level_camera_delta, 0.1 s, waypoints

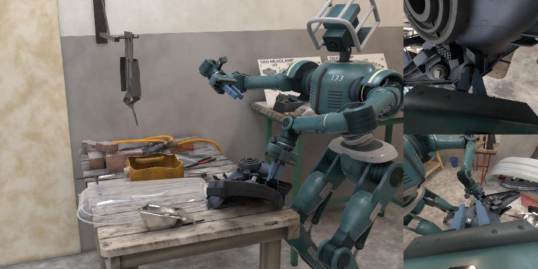R 135 308 1731, 55 44 -71, -72 -18 -67, 24. L 241 573 1498, -38 90 -23, 91 41 11, 9. Base. Camera 694, 0 26 97, 100 2 0

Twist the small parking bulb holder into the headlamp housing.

R499501500 L500502500500500499491 B500500500
